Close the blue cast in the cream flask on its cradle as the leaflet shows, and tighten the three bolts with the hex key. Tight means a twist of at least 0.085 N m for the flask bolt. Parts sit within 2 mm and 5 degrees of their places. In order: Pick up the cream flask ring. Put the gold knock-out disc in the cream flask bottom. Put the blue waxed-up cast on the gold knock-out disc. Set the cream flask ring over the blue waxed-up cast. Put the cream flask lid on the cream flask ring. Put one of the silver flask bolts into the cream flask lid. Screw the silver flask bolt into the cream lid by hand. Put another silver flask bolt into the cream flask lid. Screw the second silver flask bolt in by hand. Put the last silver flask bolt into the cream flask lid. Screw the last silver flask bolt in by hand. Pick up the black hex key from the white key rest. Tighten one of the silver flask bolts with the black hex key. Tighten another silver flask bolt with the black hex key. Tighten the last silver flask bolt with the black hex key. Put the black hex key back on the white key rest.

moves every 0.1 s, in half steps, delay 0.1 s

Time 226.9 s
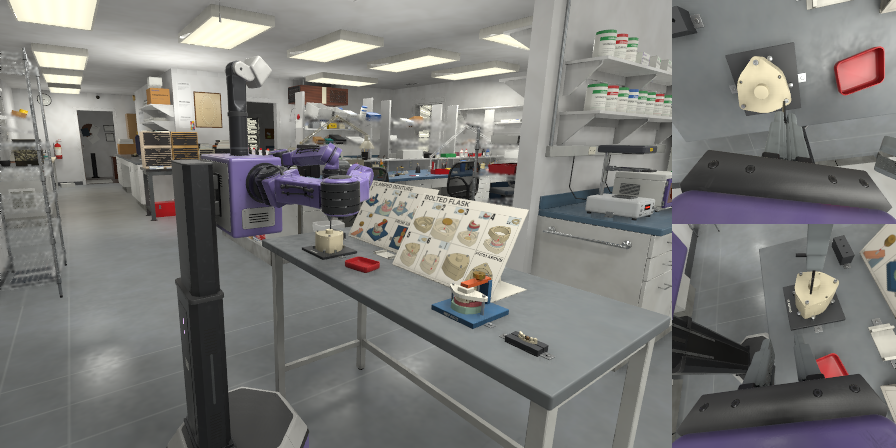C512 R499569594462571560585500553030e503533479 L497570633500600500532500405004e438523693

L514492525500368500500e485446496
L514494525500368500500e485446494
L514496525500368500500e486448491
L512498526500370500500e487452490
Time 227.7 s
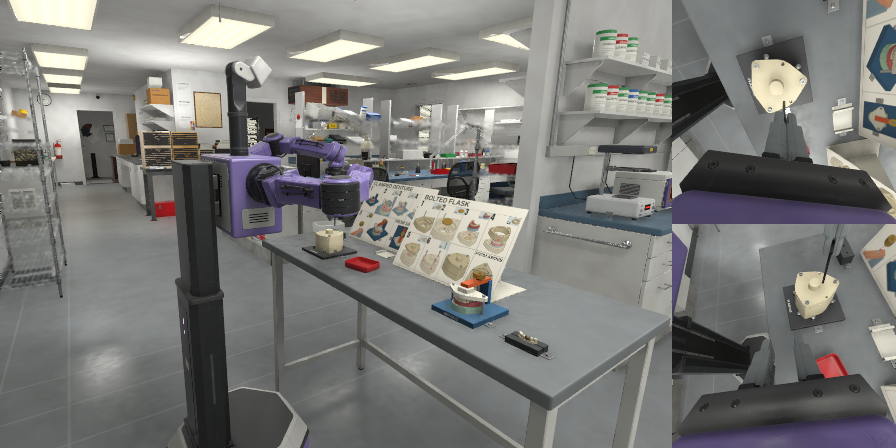C512 R499569594462571560585500553030e503533479 L501569641500600500597500523004e434506691

L514500525500368500500e493456478
L514498525500370500500e493456475
L512498526500370500500e493458475
L512498526500370500500e494458472
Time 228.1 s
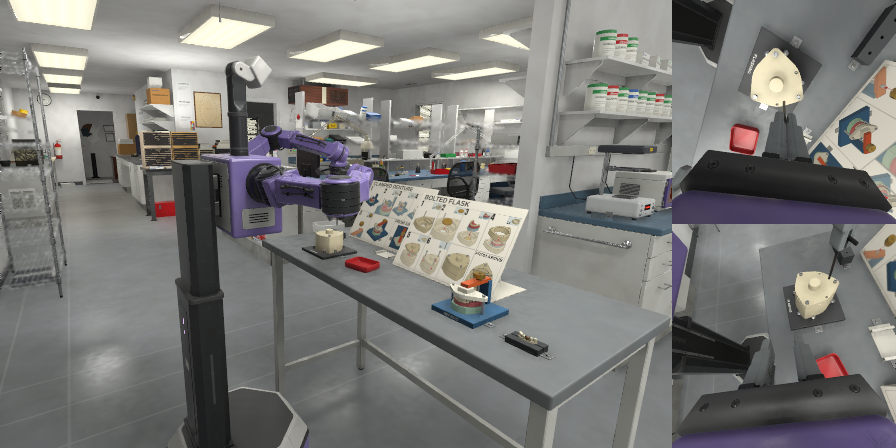C512 R499569594462571560585500553030e503533479 L503569645500600500555500583004e432499687

L512498526500368500500e496458468
L512500526500370500500e497460467
L513500523500378500500e499466466
L511500522500394500500e500472470
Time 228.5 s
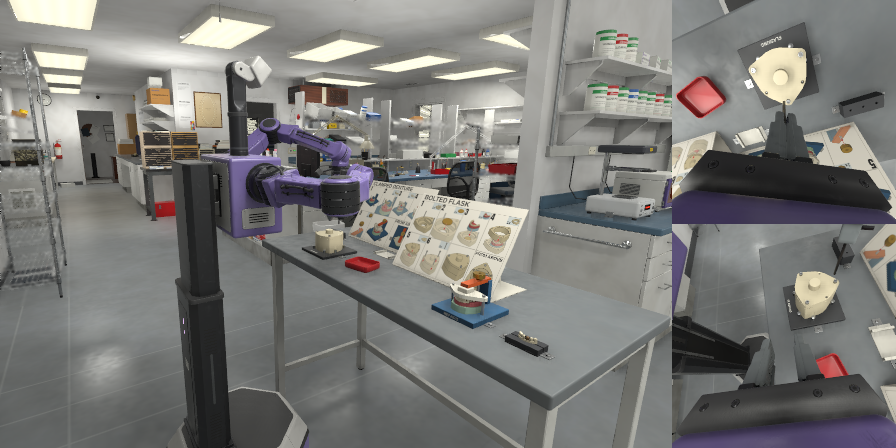C512 R499569594462571559585500553030e503533479 L505569649500600500484500599004e431492682

L506498515500428500500e500480480
L504498509500460500500e499488488
Le499496496
hold
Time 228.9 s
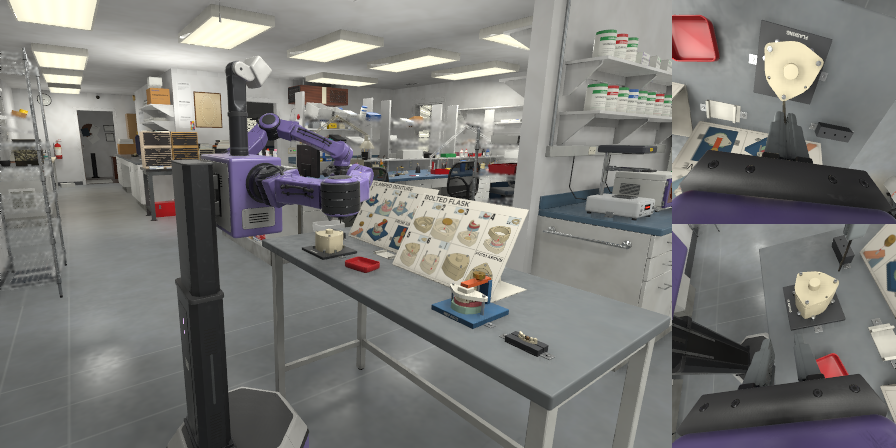C512 R499569594462571560585500553030e503533479 L507569652500600500440500580004e431488678

hold
hold
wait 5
L499512498500520500500
L499522498500540500500
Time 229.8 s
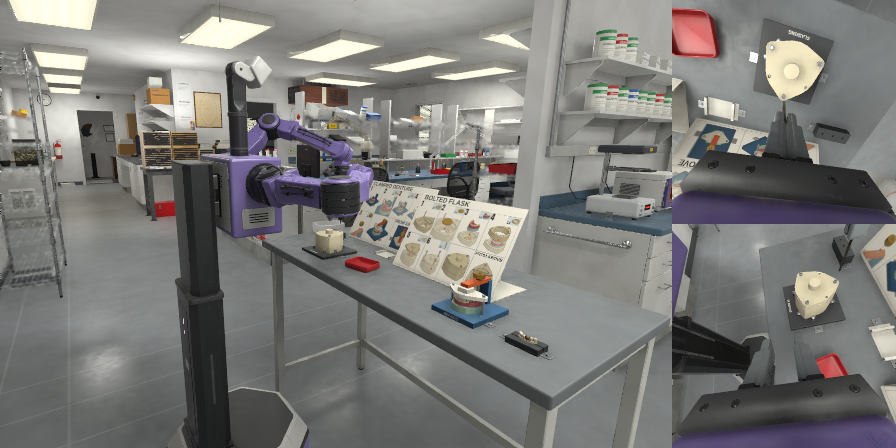C512 R499569594462571560585500553030e503533479 L507569652500600500439500579004e431488678

L500532497500554500500
L500534497500556500500e510532523
L500530500500542500500
L500524500
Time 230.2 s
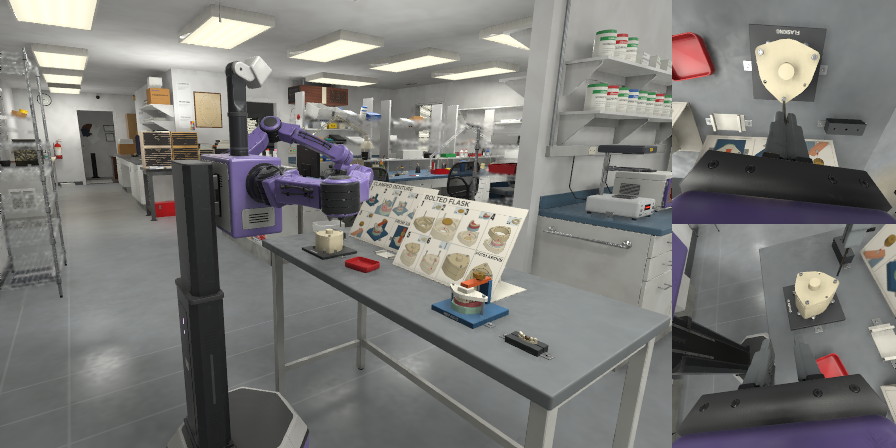C512 R499569594462571560585500553030e503533479 L507573652500600500460500592004e433492681

L500518500
L499516498
hold
hold
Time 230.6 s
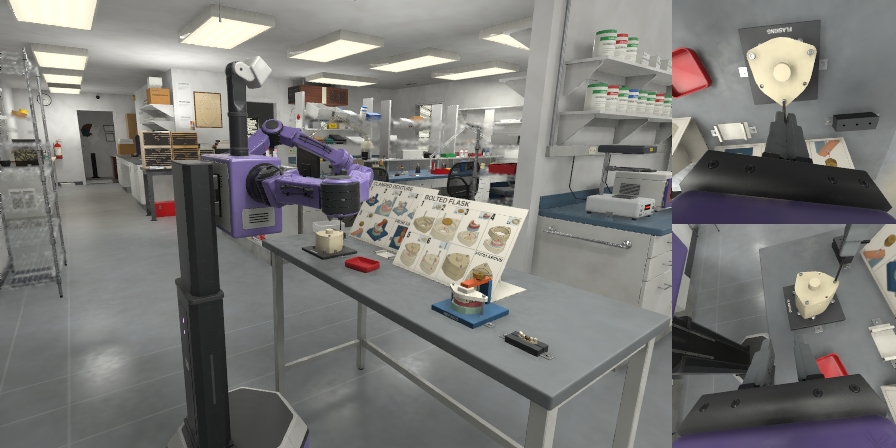C512 R499569594462571560585500553030e503533479 L507577652500600500470500595004e434494682

L500502500500500500500
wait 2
L500502500500542500500
L500502500500584500500e501532527
L500502500500618500500
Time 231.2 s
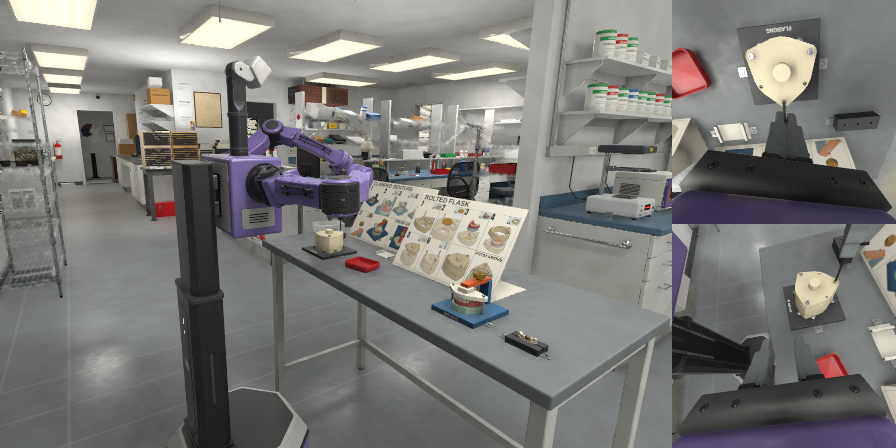C512 R499569594462571560585500553030e503533479 L507577652500600500474500597004e434495682

L500502500498630501500
L500502500498634501500e501552534
L500502500498636501500
L500502500499636498500
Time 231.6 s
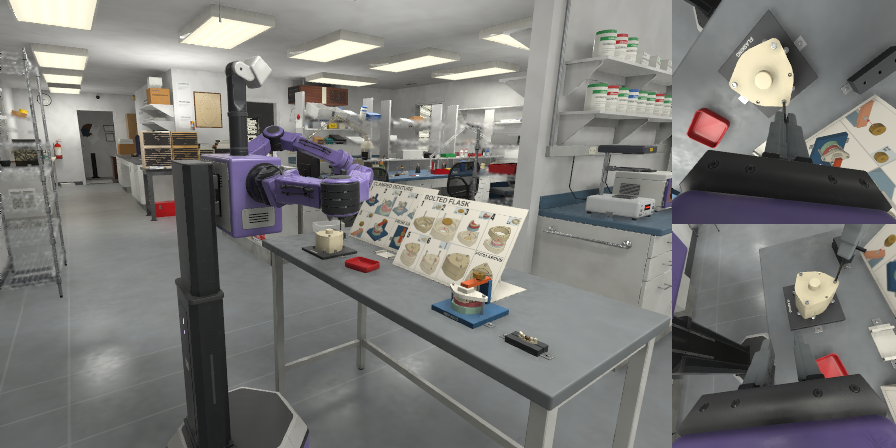C512 R499569594462571560585500553030e503533479 L507577652500600500541500591004e434501687

L500502500499636498500e501552527
L500502500499636498500
L500502500500636500500e501552522
L500502500498636501500
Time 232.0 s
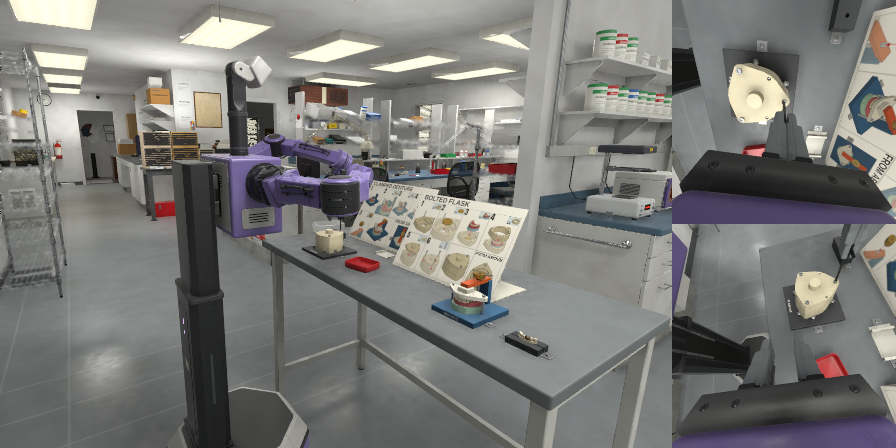C512 R499569594463571560585500553030e503533479 L507577652500600500593500537004e434509692

L500502500498636501500e502552516
L500502500498636501500
L500502500499634498500e502552513
L500502500499622498500
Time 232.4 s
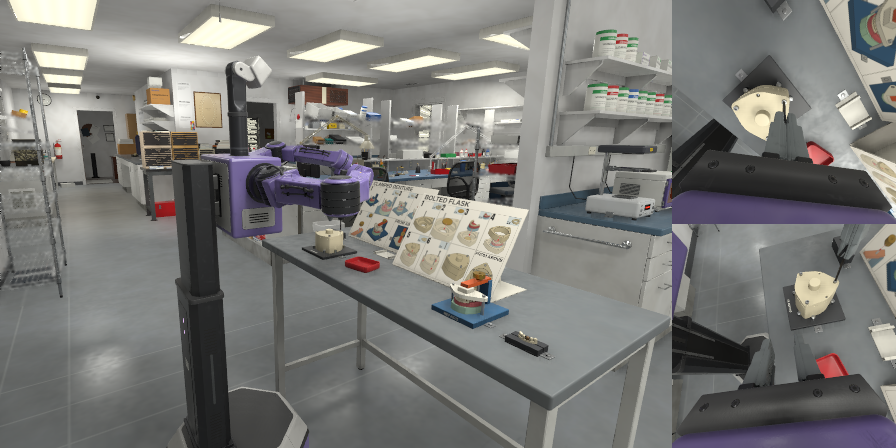C512 R499569594462571560585500553030e503533479 L507577652500600500593501462004e435517694

L500502500499608498500
L500502500500592500500e504538505
L500502500500578500500
L500502500500568500500
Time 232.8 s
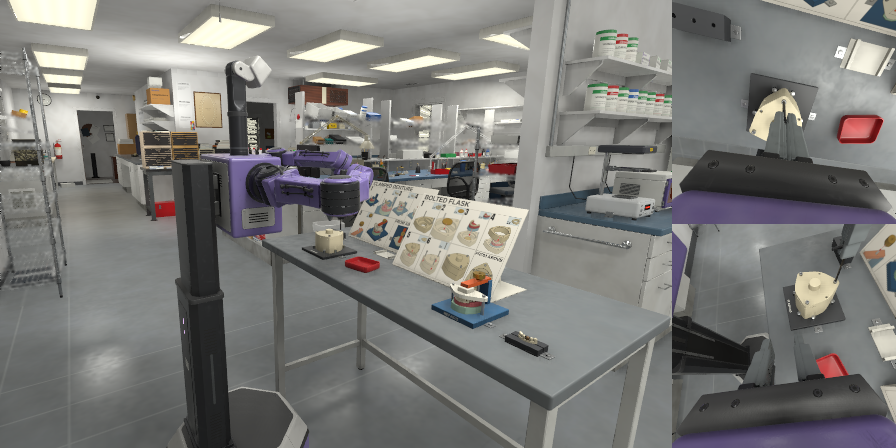C512 R499569594463571560585500553030e503533479 L507577652500600500551500414004e435523695

L500502500498560501500
L500502500498554501500
L500502500500546500500
L500502500500532500500
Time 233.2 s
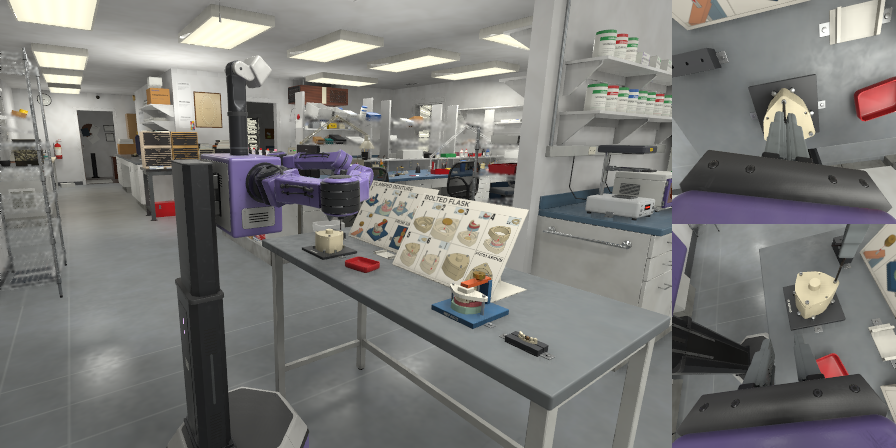C512 R499569594462571560585500553030e503533479 L507577652500600500518500402004e436527696

hold
hold
hold
hold
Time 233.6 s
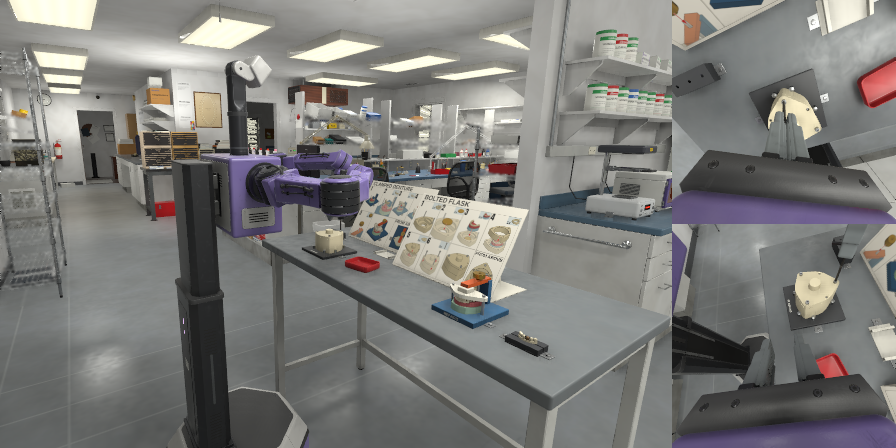C512 R499569594462571560585500553030e503533479 L507577652500600500503500400004e436528696

L500502500500522500500e497514502
L500502500500544500500
L500502500500562500500
L500502500500564500500
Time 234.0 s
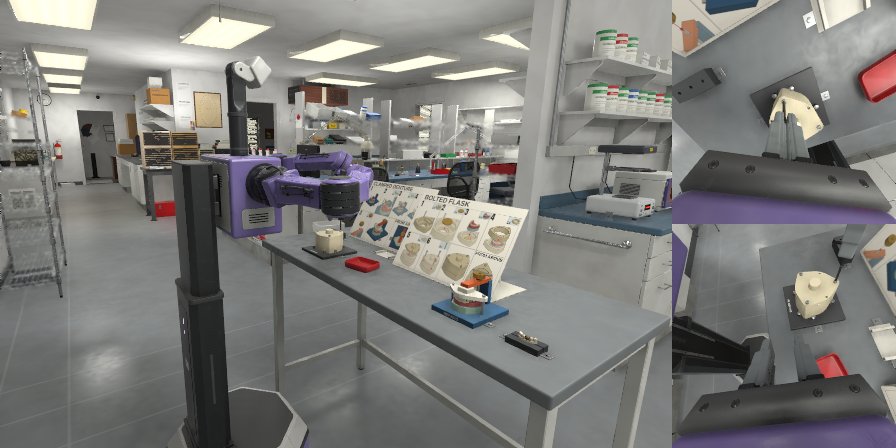C512 R499569594462571559585500553030e503533479 L507577652500600501494501400004e436529696

L498502501499548498500e501524502
hold
hold
L500502500
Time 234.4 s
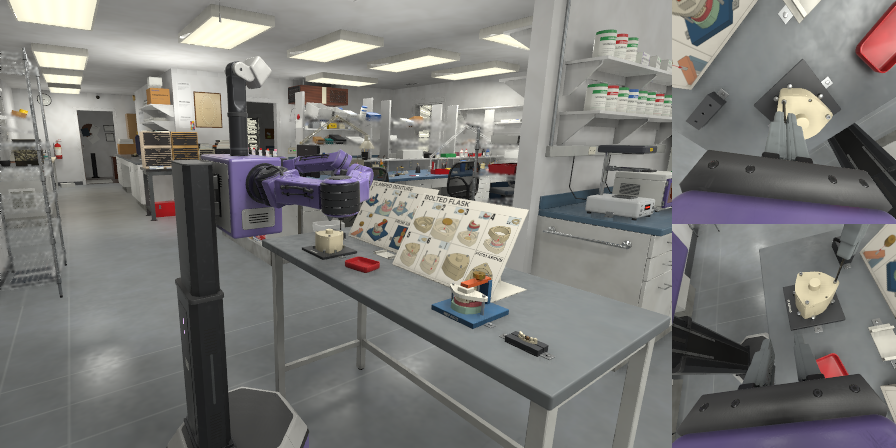C512 R499569594462571560585500553030e503533479 L507577652500600500465501406004e436532696

hold
hold
L500502500498524501500
L500502500498546501500
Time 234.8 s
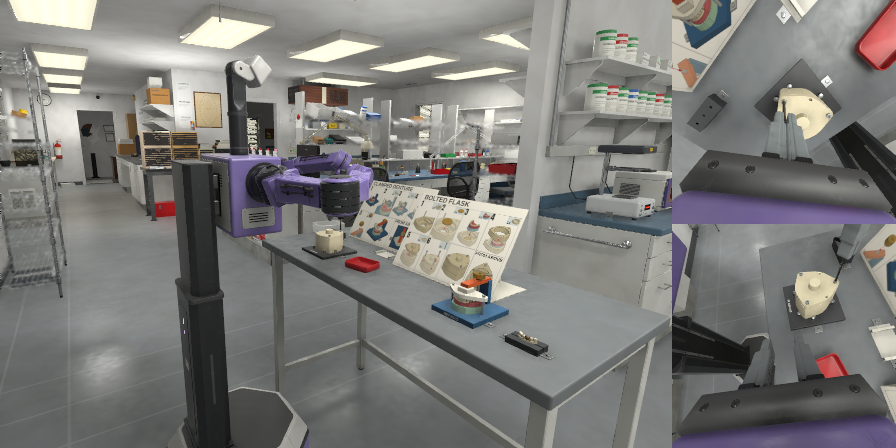C512 R499569594462571560585500553030e503533479 L507577652500600500464500407004e436533696

L500502500500566500500
L500502500500568500500e505522496
L500502500500552500500
hold
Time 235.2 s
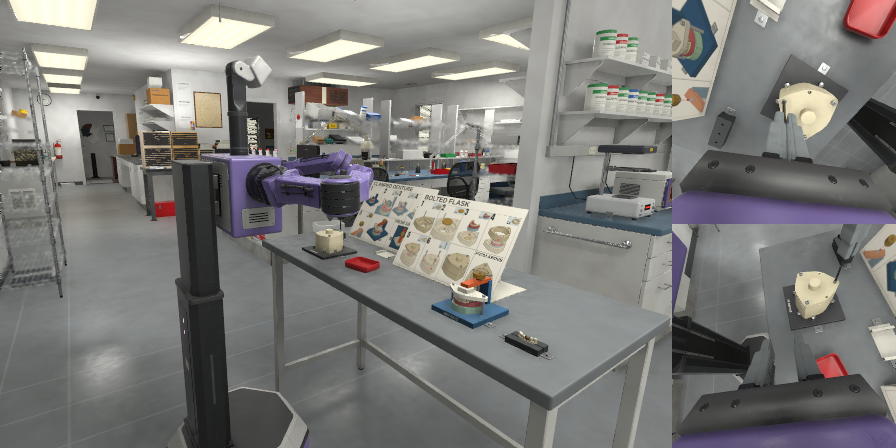C512 R499569594462571560585500553030e503533479 L507577652500600500435500424004e436535696

hold
hold
hold
L500500500500486500500
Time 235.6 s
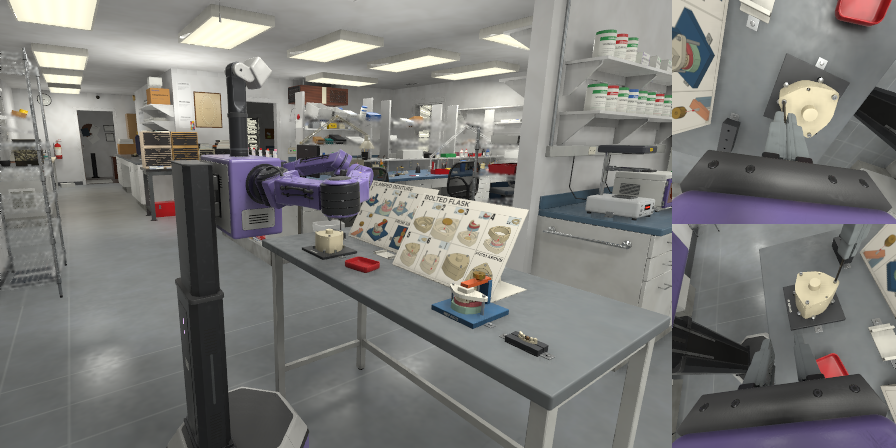C512 R499569594462571560585500553030e503533479 L507577652500600500429500429004e436536695

L500498500500470500500
L500494500500466500500
L500486500500472500500
L499470498500480500500e502482499
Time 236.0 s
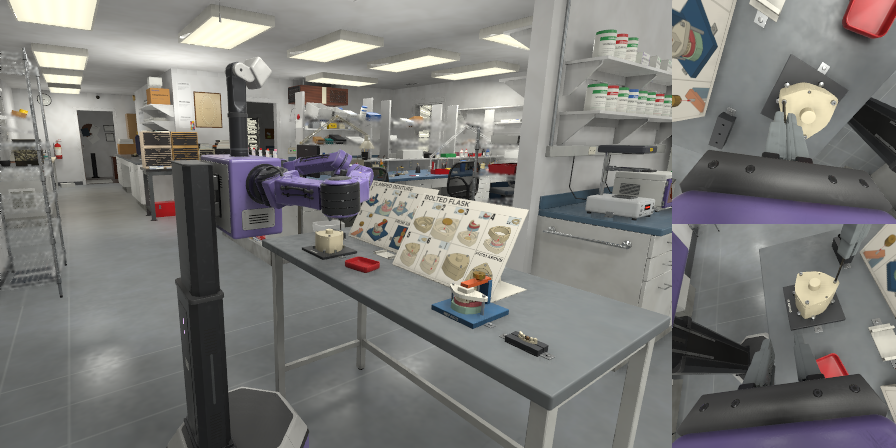C512 R499569594462571560585500553030e503533479 L507577652500600500440500420004e436535695

L497458500500478500500
L490462500500448500500
L483474500500412500500
L477484500500384500500e480450510
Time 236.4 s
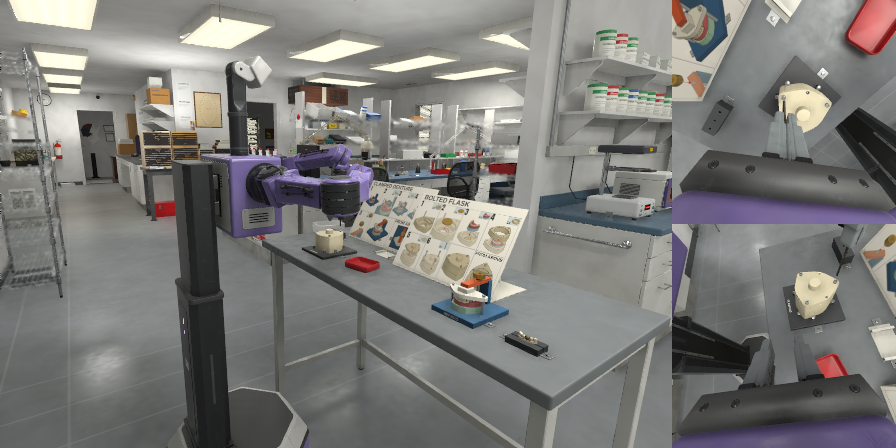C512 R499569594462571560585500553030e503533479 L506571652500600500457500410004e436530696

L474490499500372500500
L474492499500366500500
L474494499500366500500e472444506
L474494499500364500500e477450503
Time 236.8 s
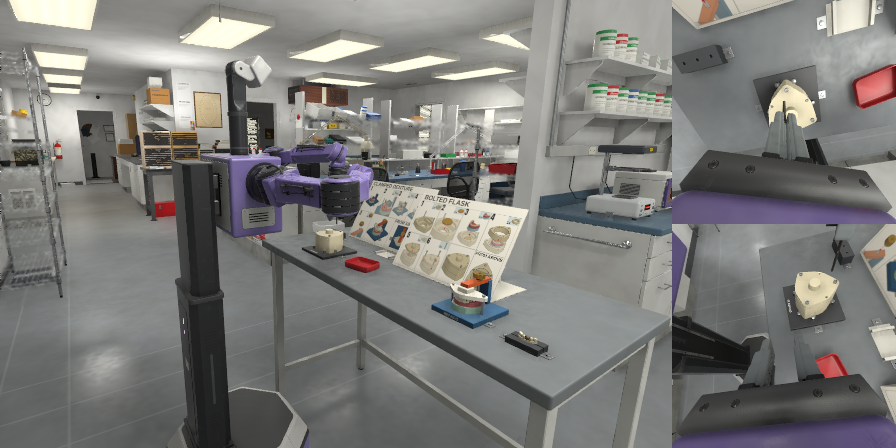C512 R499569594462571560585500553030e503533479 L502570652500600500527500404004e432521697

L474496499498366501500
L474496499498366501500
L476498501500366500500e475448497
L474498499500366500500e475448494
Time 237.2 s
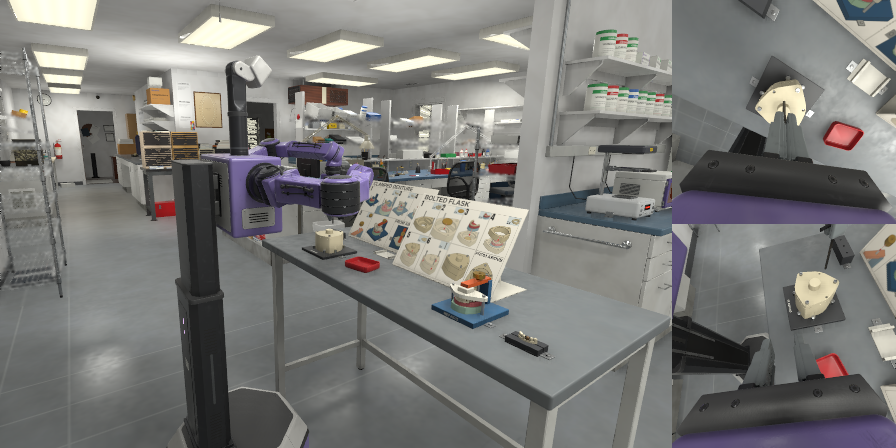C512 R499569594462571560585500553030e503533479 L498569652500600500586500449004e428513698

L474498499500364500500e476450491
L474498499500364500500e476448488
L476500501500364500500e476448485
L476500501498366501500e477446483
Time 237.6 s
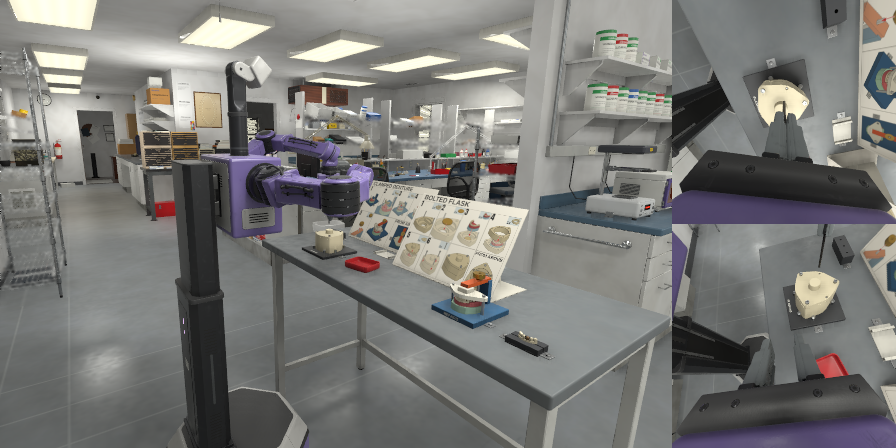C512 R499569594462571560585500553030e503533479 L494569651500600500597500523004e424504696

L474500499498366501500e477446480
L474498499498366501500e475446477
L474498499500366500500e477446473
L474498499500366500500e476446468
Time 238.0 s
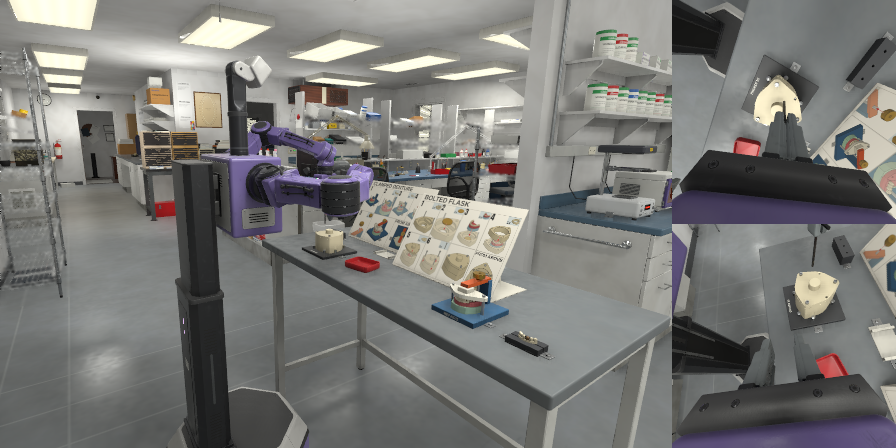C512 R499569594462571559585500553030e503533479 L490569651500600500555500584004e420496693

L474500499500366500500e476444465
L476500498500366500500e477444460
L477500500500366500500e477446457
L477498500500374500500e479450456
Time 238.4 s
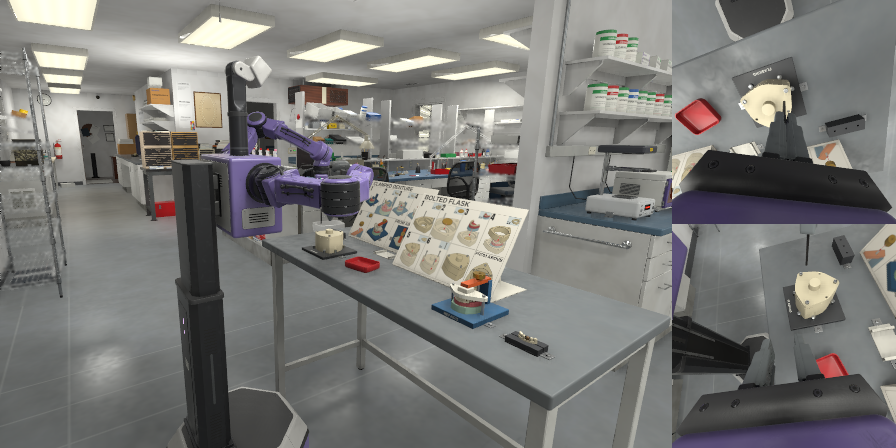C512 R499569594462571560585500553030e503533479 L486569651500600500482500598004e416486688

L480498500500390500500
L486498501500424500500
L491500502500458500500
hold
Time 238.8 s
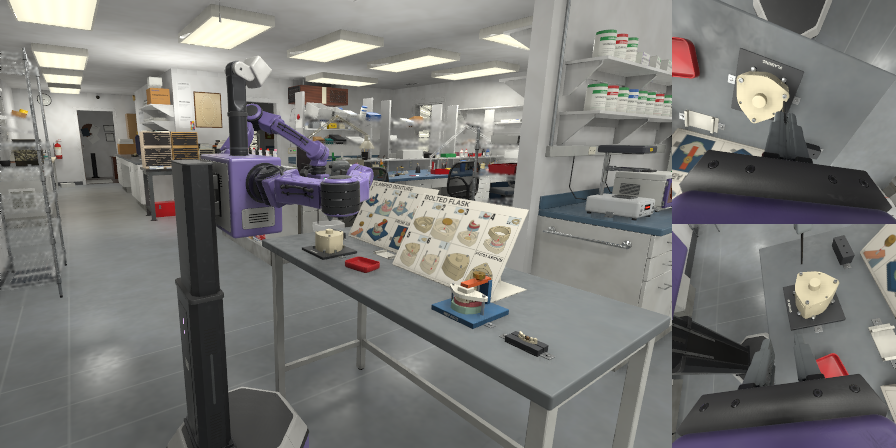C512 R499569594462571560585500553030e503533479 L483569651500600500431500573004e413479681

hold
hold
hold
hold
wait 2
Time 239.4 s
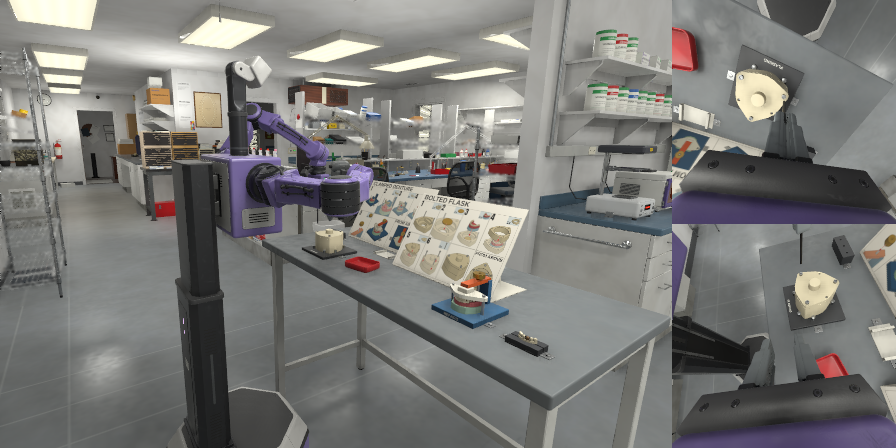C512 R499569594462571560585500553030e503533479 L483569651500600500428500570004e412478680

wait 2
L500510500500484500500
L502522499500468500500
L502530499500454500500
L502534499500452500500e517494480
L502528499500464500500
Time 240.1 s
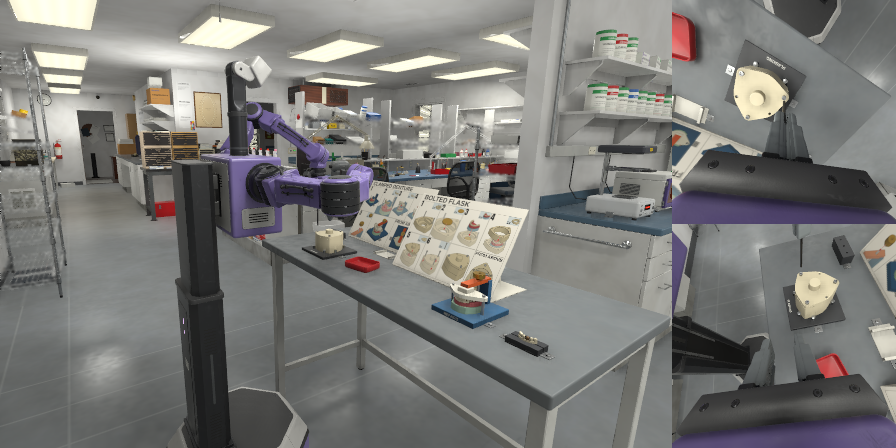C512 R499569594462571560585500553030e503533479 L483572651500600500419500559004e414477678

L500524500
L498518501
L498516501
L498512501
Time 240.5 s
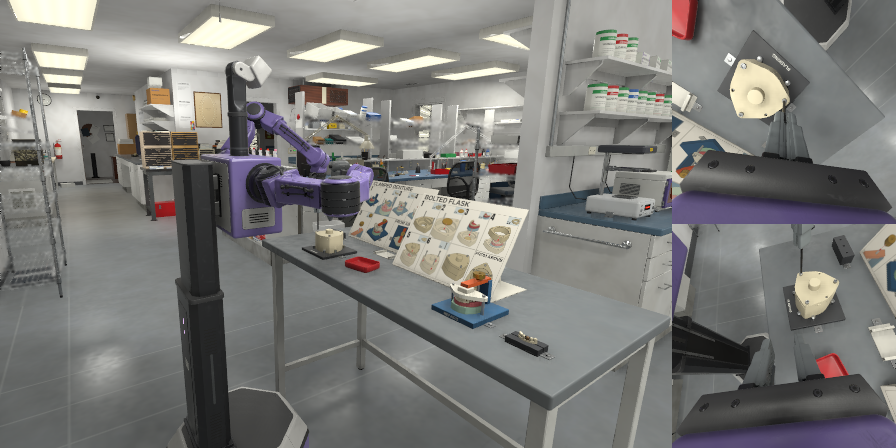C512 R499569594462571559585500553030e503533479 L483576651500600500411500546004e416477676

hold
hold
L500502500
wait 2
L500502500500546500500
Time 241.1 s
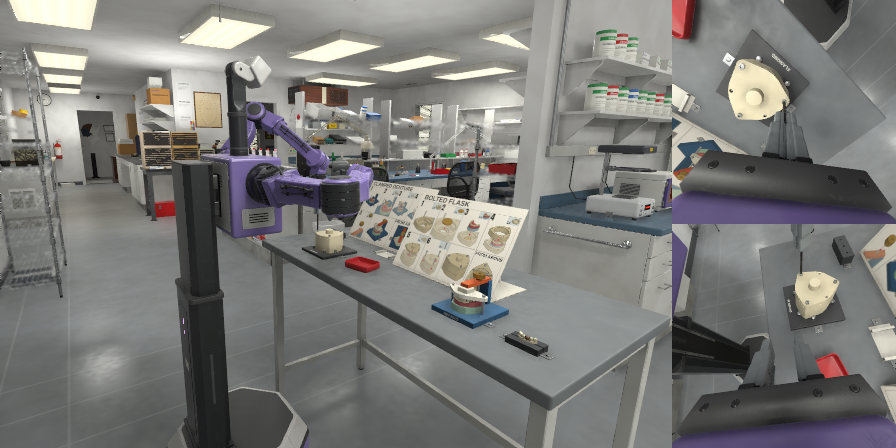C512 R499569594462571560585500553030e503533479 L483577651500600500411500546004e417477676

L500502500500592500500e499534548
L500502500498630501500
L500502500498642501500e498558570
L500502500497646500500
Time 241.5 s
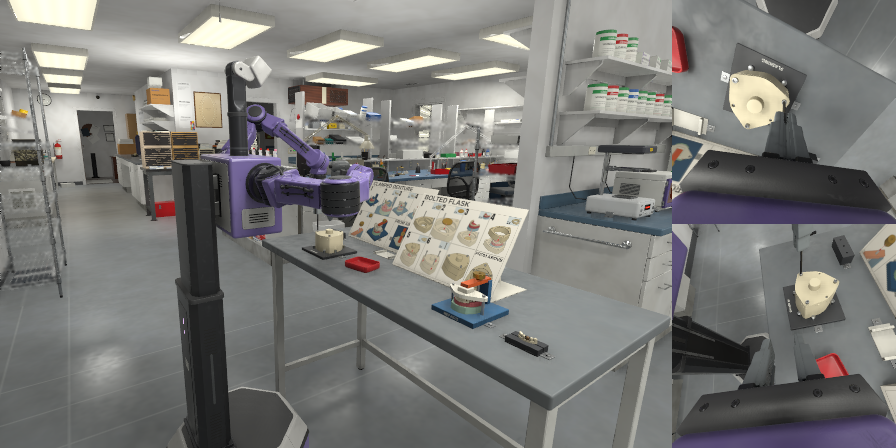C512 R499569594463571560585500553030e503533479 L483577651500600501435499576004e417481681

L500502500497648500500e499562561
L500502500499648498500
L500502500500648500500e502562549
L500502500500648500500
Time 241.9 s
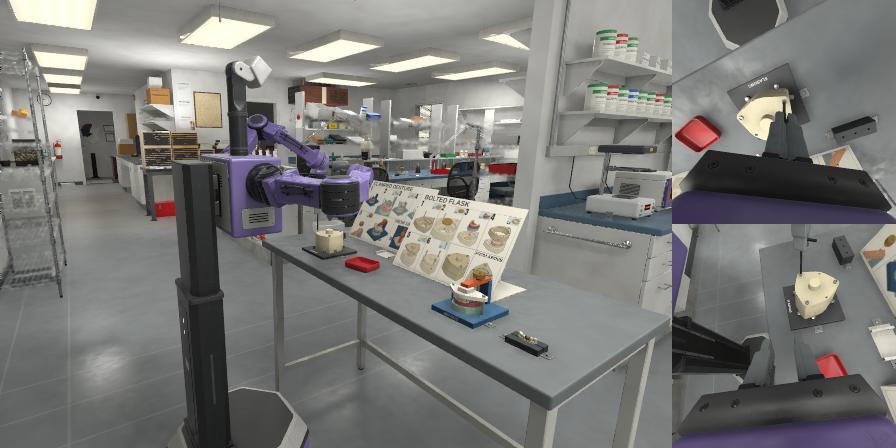C512 R499569594463571560585500553030e503533479 L483577651500600500512500599004e416490691

L500502500500648500500e502562539
L500502500498646501500
L500502500500646500500e501558532
L500502500497648500500
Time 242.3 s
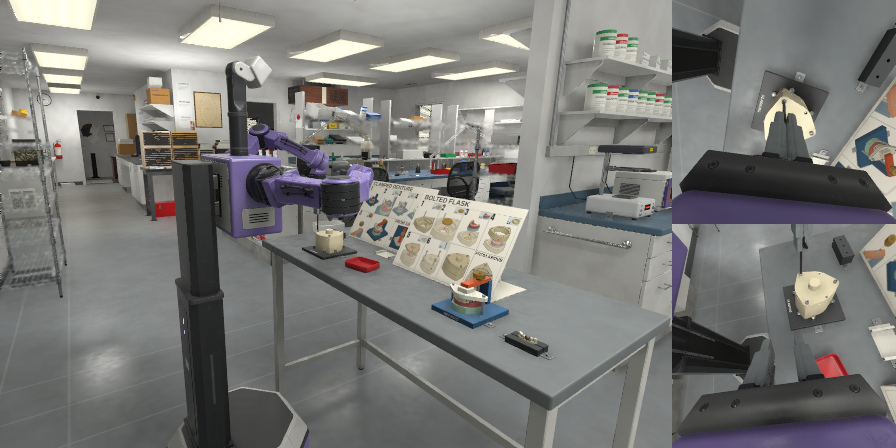C512 R499569594462571560585500553030e503533479 L483577651500600501581500558004e417499697

L500502500499648498500e501558527
L500502500497648500500
L500502500500644500500e503552520
L500502500500630500500
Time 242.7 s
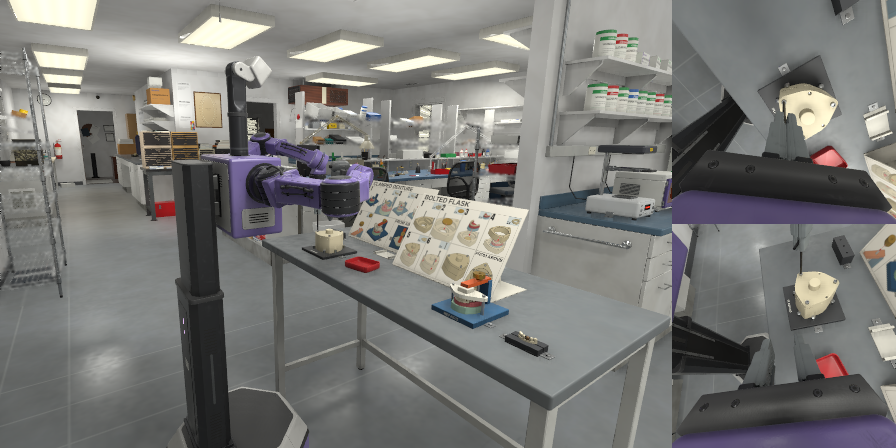C512 R499569594463571560585500553030e503533479 L483577651500600500598500479004e417508701

L500502500500614500500
L500502500500594500500e501536512
L500502500499580498500
L500502500497570500500
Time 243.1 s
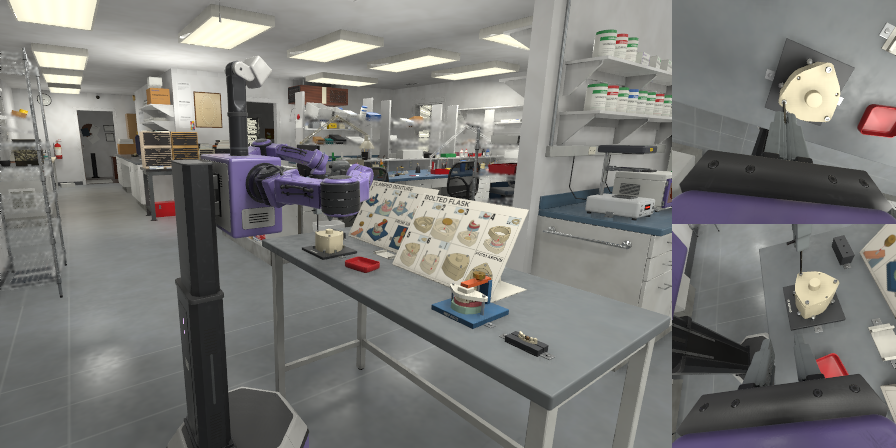C512 R499569594463571560585500553030e503533479 L483577651500600501563501423004e418514704

L500502500498562501500
L500502500500556500500
L500502500500548500500
L500502500500534500500
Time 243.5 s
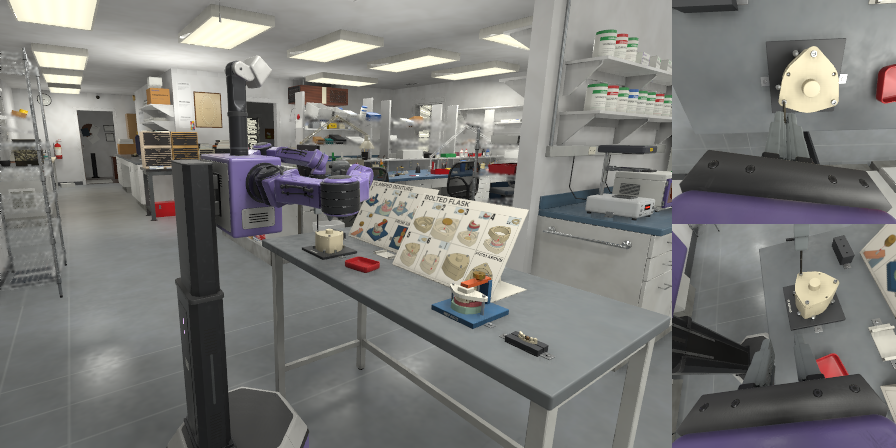C512 R499569594462571560585500553030e503533479 L483577651500600500532500405004e418518704

hold
hold
hold
hold
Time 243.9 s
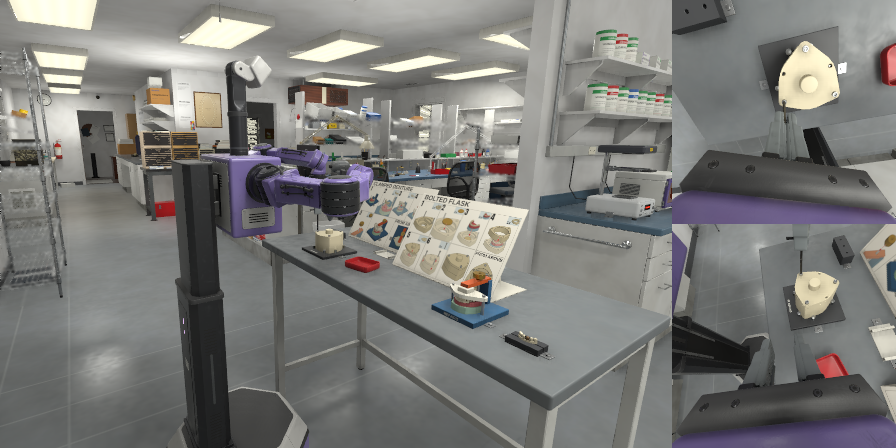C512 R499569594462571560585500553030e503533479 L483577651500600500519500402004e418519705

L500500500499482498500e498504501
L500498500499464498500
L500494500500460500500
L500486500500468500500
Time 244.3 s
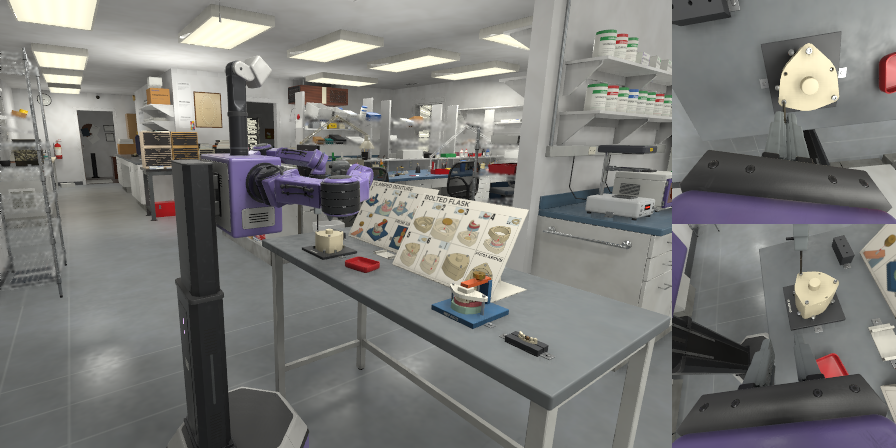C512 R499569594462571560585500553030e503533479 L483577651500600500529500404004e418519705

L499470498500482500500
L499458498
L500464500
hold
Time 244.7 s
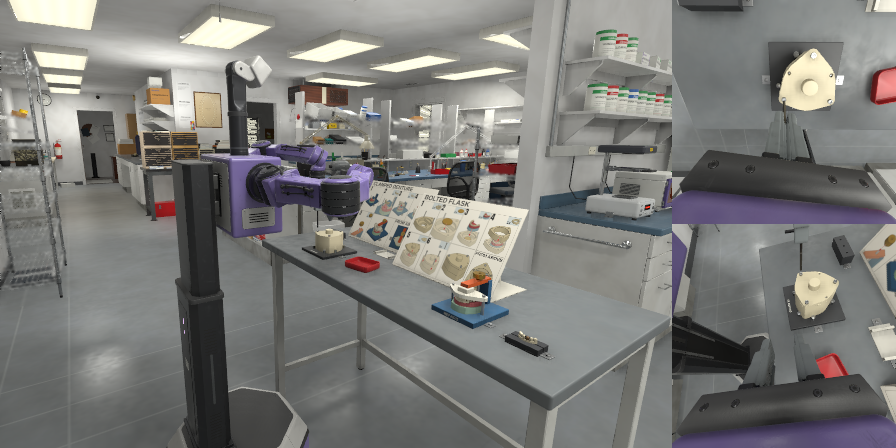C512 R499569594462571560585500553030e503533479 L483573651500600500539500408004e417515704

hold
hold
hold
hold
R502492516 L509494486487496492500
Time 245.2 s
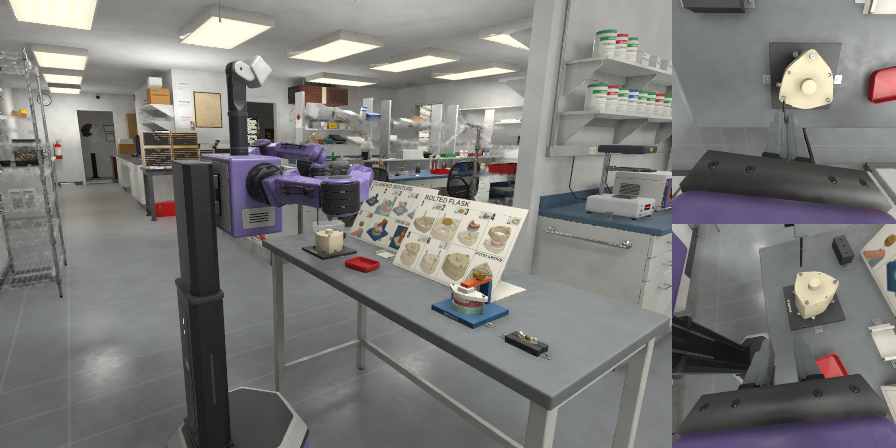C512 R499569594462571560585500553030e503533479 L483571651500600500539500408004e417514704

R507486535 L518488471474494485500
R511474562 L527480457459490479500
R516466584 L534476452451490475500e474548519
R518460597 L537472447448488471500e469550521
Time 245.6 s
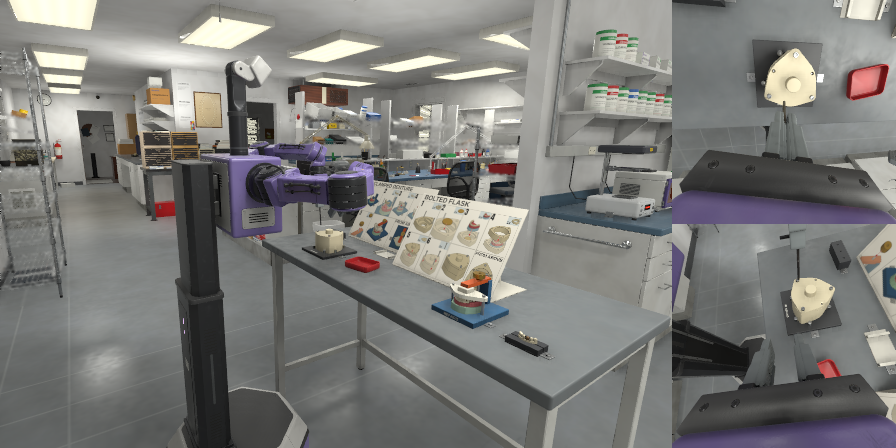C512 R500567600462571559585500553030e507530483 L486569646508599486542483411004e415516705

R516460598 L539470445445488471500e473556518
R514464585503500500500 L538468444447488470500
R512472566 L537466447445488471500
R507482540 L534466449448490471500
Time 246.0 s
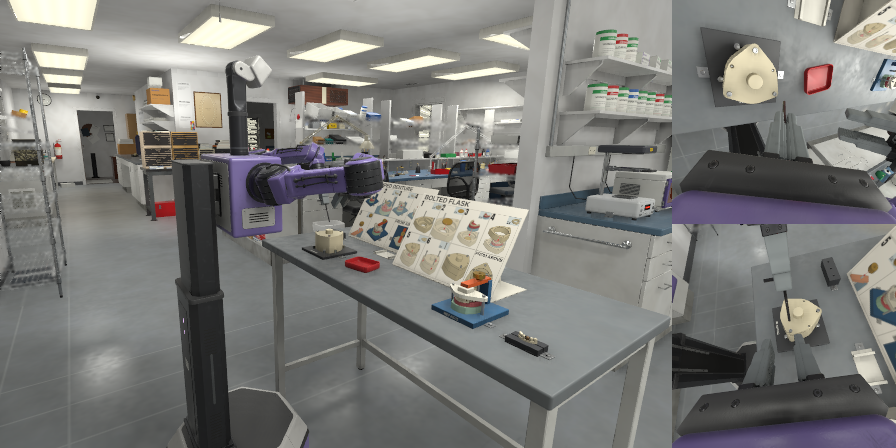C512 R503560615462571559584500554030e518523497 L492564637524588459542452423004e411525708

L531470454453490475500
R500496507 L521478469468492481500
hold
R500500500500500500500 L505494494
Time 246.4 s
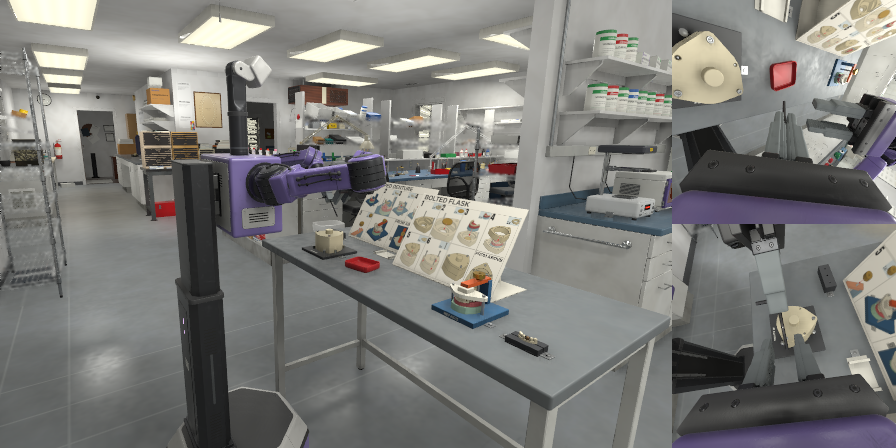C512 R504559619462571560584500554030e520521502 L496560631537572441539431439004e408531710

hold
hold
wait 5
R494510509
R490518517
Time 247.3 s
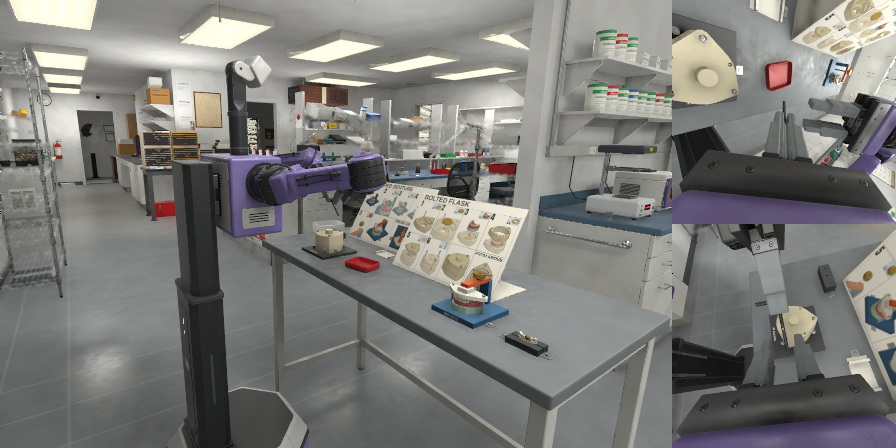C512 R504559619462571560584500554030e520521502 L497559630538571441538429440004e407532710

R484528525
R482532529
R481534527
R482530526
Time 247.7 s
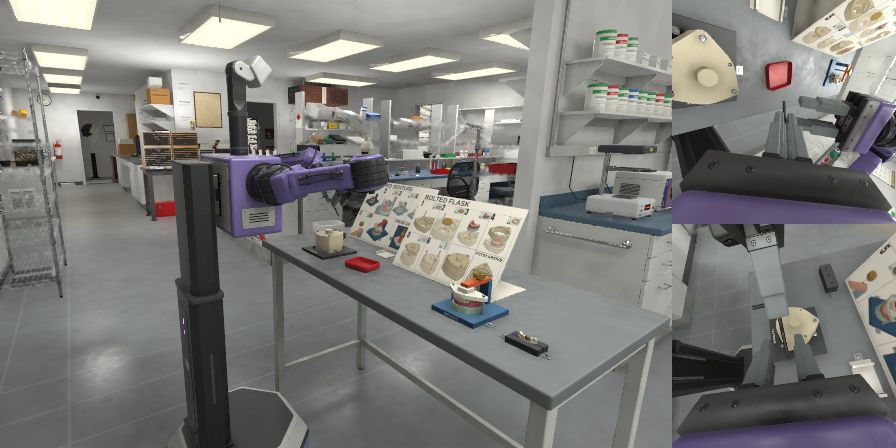C512 R502562622462571560584500554030e522521506 L497559630538571441538429440004e407532710

R488520517
hold
hold
hold
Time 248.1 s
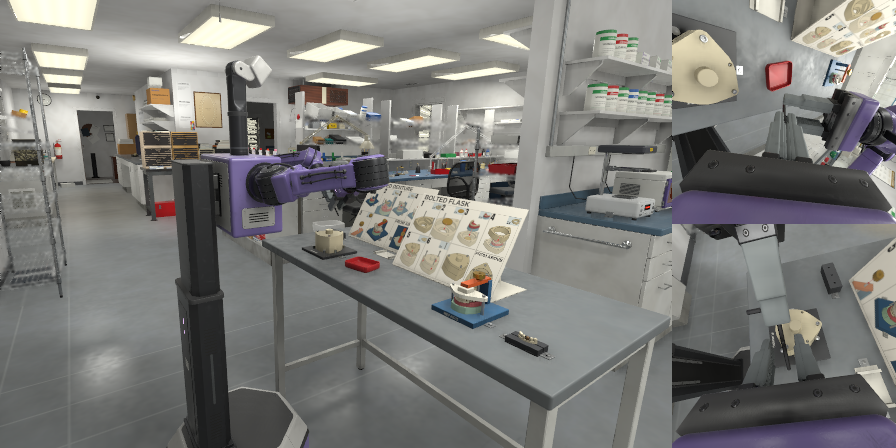C512 R500566626462571560584500554030e523521509 L497559630538571441538429440004e407532710

hold
R500500500500500500470
hold
hold
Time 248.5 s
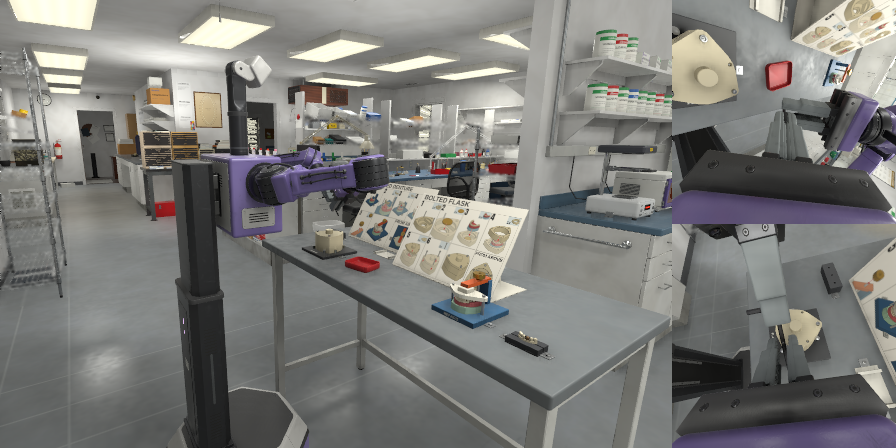C512 R500567626462571560584500554005e523521509 L497559630538571440538429440004e407532710

hold
hold
hold
L500500500500500500526
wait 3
